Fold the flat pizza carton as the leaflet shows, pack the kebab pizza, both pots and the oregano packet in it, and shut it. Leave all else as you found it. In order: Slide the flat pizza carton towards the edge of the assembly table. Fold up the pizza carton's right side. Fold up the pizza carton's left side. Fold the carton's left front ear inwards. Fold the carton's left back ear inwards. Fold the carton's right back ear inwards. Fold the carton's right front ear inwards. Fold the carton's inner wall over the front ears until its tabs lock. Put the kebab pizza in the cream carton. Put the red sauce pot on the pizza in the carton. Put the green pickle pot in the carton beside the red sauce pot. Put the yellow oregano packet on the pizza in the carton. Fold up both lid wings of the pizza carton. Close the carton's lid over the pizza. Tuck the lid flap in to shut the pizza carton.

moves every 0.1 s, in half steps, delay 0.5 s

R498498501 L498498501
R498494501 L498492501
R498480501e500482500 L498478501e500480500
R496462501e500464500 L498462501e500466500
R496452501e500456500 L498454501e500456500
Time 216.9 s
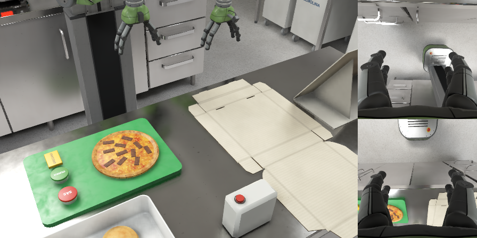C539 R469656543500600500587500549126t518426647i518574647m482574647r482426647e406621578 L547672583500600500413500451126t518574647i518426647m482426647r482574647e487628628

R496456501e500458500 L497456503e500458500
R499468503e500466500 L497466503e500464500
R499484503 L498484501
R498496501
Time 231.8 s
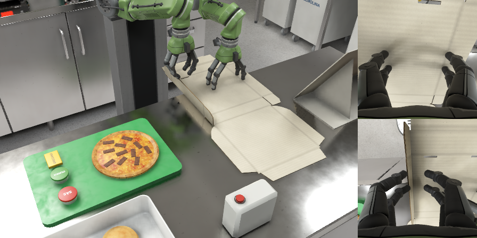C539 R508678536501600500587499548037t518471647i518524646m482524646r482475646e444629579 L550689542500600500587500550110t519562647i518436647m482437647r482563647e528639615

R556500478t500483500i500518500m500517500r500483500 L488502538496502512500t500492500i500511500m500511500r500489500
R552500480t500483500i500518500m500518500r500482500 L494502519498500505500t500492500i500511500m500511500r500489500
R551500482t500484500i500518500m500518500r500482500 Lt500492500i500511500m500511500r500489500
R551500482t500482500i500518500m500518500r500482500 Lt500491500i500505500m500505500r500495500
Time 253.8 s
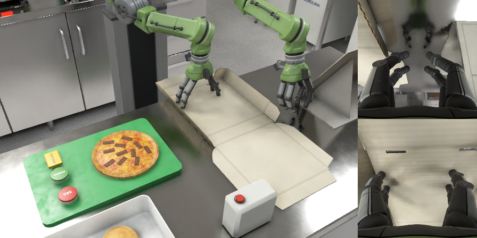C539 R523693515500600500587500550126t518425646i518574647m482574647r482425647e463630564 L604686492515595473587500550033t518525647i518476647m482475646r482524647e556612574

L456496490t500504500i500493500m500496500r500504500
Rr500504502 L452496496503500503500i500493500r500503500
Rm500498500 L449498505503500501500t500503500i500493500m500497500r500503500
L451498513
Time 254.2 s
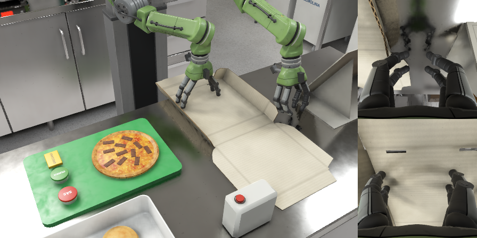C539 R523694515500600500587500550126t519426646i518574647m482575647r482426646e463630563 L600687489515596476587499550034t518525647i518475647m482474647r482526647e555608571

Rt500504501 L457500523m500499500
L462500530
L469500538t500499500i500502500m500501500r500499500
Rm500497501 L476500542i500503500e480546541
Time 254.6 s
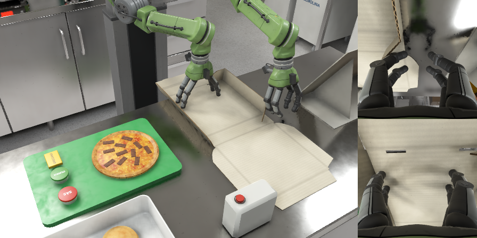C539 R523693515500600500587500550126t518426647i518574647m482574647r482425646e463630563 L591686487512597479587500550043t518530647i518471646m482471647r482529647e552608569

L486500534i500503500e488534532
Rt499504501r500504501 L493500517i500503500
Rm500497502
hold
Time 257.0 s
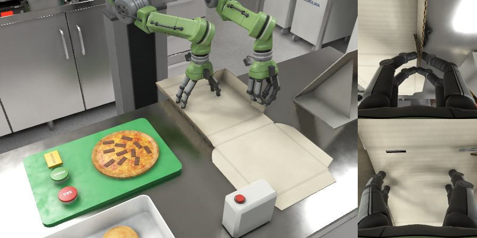C539 R523693515500600500587500550126t519426647i518574647m482574647r482426646e463630563 L577684496512597479587500550005t518513645i518492643m482492643r482506642e542624581

L487486511507506502500t500506502i500490503m500490503r500511503
Rt499504501 L471498525514512504500t500510501i500487502m500487502r500514502
L461504535517514505500t500516501i500483501m500482502r500518501
L459504535517514505500t500518501i500481501m500480501r500519501
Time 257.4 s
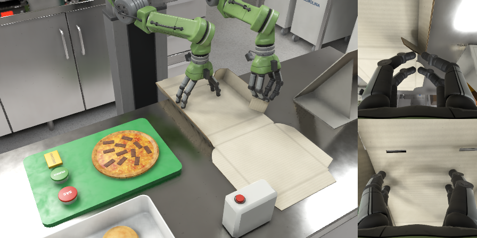C539 R523693515500600500587500550126t519426647i518574647m482574646r482426647e463630563 L578678494512597479587500550013t518517644i518488643m482488643r482510642e543621580

L459506535519514506500t500518500i500481500m500481500r500519500
L463506534519516506500t500517500i500481500m500481500r500519500
L468508530517516505500t500517500i500481500m500481500r500519500
L475516526514516504500t500517500i500482500m500482500r500519500
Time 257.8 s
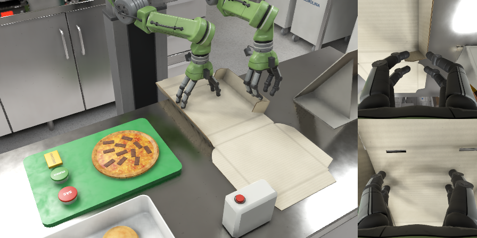C539 R523693515500600500587500550126t518426646i518574647m482574646r482426647e463630563 L573676498509599486590498544044t518531647i518470646m482471646r482529646e541621580

L489522517510520503500t500515500i500482500m500482500r500518500
L499528511503522501500t500512500i500485499m500485499r500515499
Rm500498501r500504501 L505534509500522500500t500508500
L507536508500524500500t500506499r500503500
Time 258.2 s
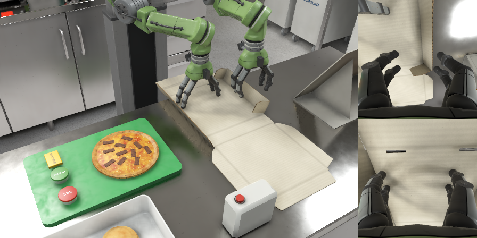C539 R523693515500600500587500550126t518426646i518574647m482574646r482426647e463630563 L566677505505600496594496535085t518551647i518450647m482450647r482550647e540621580

Rt500504502i500499500 L508534506500524500500t500502499
L508532504500522500500
L495524498
L482512491
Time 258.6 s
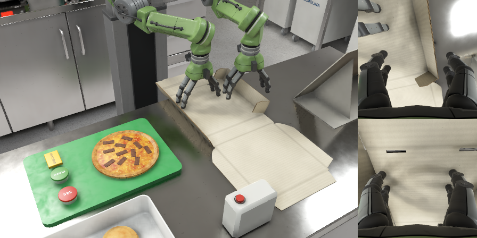C539 R523693515500600500587500550126t518426646i518574647m482574646r482426647e463630563 L564682508504600501598496521126t518570647i518427647m482428647r482572647e539622581

Rt500503501r500503501 L477508489
L479510488
L485518493500502500500
L493522498
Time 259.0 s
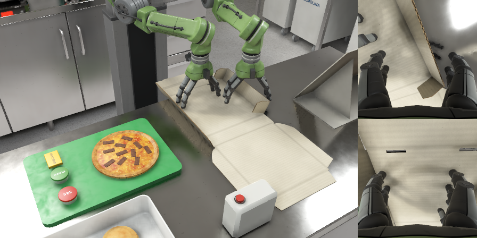C539 R523693515500600499587500550126t518426647i518574646m482574647r482426647e463630563 L566689509504600501600496504126t518573646i518425646m482426646r482574647e539624582

L498516501r500496501
Li500501501m500501501r500496502
Lr500496502
Rr500503502 Li500502501
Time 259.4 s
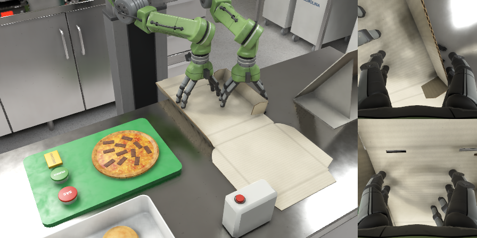C539 R523693515500600499587500550126t518426647i518574646m482574647r482426646e463630563 L561692507504600500600496504126t518573646i518425646m482426646r482577645e537624580

R496504501t500505501i500496501m500496501r500505501 Lm500502501r500496502
R494466502t500509500i500491500m500491500r500510500 Li500503501
R492426496t500512500i500488500m500488500r500512500 Lm500502501
R487408475497500499500t500509499i500489499m500490499r500510499 Lm500503501r500496501
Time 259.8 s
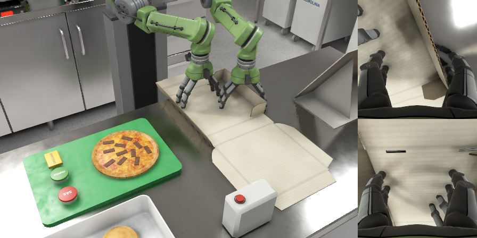C539 R523693515500600499587500550126t518426647i518574646m482574647r482426646e463630563 L562693507503600500600497503126t518574646i518424646m482425646r482575646e538624580

R479418452495500498500t500507500i500489500m500490500r500510500
R472448425494500496500t500506500i500488500m500489500r500511500 Li500504502
R469476405492500496500t500505500i500488500m500489500r500512500 Lm500504502r500499501
R467492397490500495500t500506500i500488500m500489500r500511500 Li500505502
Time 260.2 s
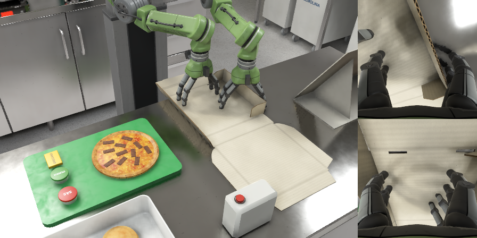C539 R523689515500600500587500550118t518433647i518567647m482567647r482434647e462629564 L562693506502600500600498503126t518574646i518424646m482425646r482574647e538624580

R469496399490500495500t500507500i500488500m500489500r500511500
R485498395487500494500t500508500i500488500m500489500r500512500
R503500393487500494500t500509500i500488500m500488500r500512500 Li500506502m500505502
R511502392487500492500t500509500i500488500m500488500r500512500 Lr500498501
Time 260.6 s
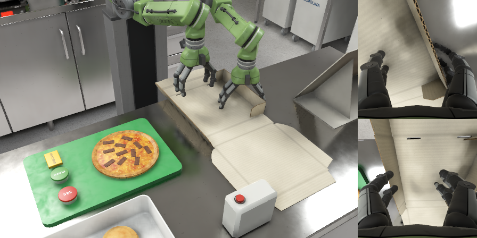C539 R518675503503600496587499550093t518443647i518552647m482553647r482447647e462624560 L561693506502600500600498504126t518574646i518424646m482425646r482572647e538624580

R513502392487502492500t500509500i500489500m500488500r500512500
R513504392485502493500t500510500i500495500m500494500r500505500 Li500506502r500498500
R514502394485500493500t500512500i500496500m500494500r500505500
R511502403487500492500t500512500 Lm500505501
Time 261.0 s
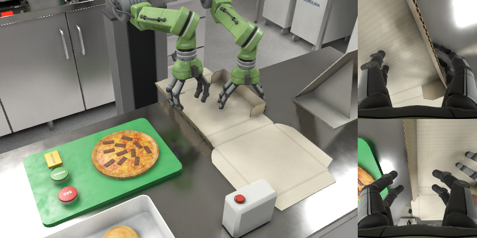C539 R514675478507599488587500550066t518454647i518536647m482538647r482463647e464621547 L561693506502600500600498504126t518574646i518425646m482425646r482574647e538624580

R509502416487500494500t500511497i500481494m500480494r500520494e515450444
R499516448490500495500t500502500i500499500m500499500r500501500 Li500506502
R490530476t500500501 Lm500505502
R487542494497500497500t500499501 Li500507503r500500501
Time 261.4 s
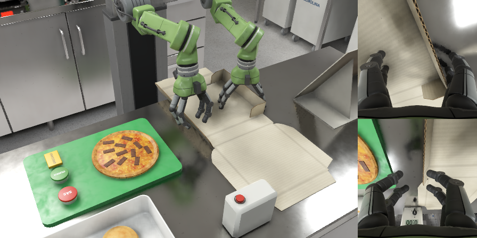C539 R517675457511598481587500550046t518465647i518527647m482528647r482472647e468617536 L561693506502600500600498503126t518574646i518425646m482425646r482573647e538624580

R491540499 Lm500506503
R496536499497500499500
R501530502
R511516509500500500500
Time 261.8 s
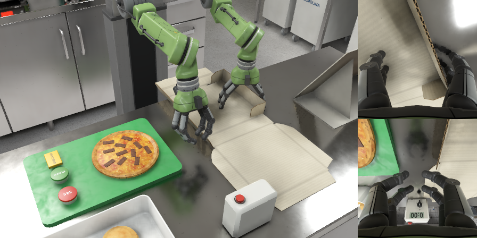C539 R517678442515596475587500550028t518475646i518519645m482519645r482481645e470608525 L561693506502600500600498503126t518574646i518425646m482425646r482573647e538624580

R520504514503500501500t500499500i500502500m500501500r500498500
R527494516503500503500
R531492521506500504500t500498500i500504500m500503500r500497500 Lr500497500
R534490526505500502500t500498500i500505500
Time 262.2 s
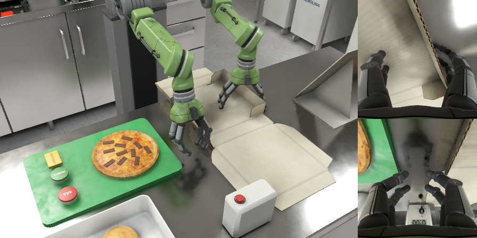C539 R516687441516595473587500550033t518475647i518524647m482525647r482476647e470610524 L561693506502600500600498503126t518574646i518426646m482426647r482575646e538624580

R532492531505500502500t500498500i500506500
R530494538503500503500t500497500i500507500m500503500r500497500 Li500507503r500499501
R523496543503500503500
R514500548t500498500i500506501m500503500r500497500
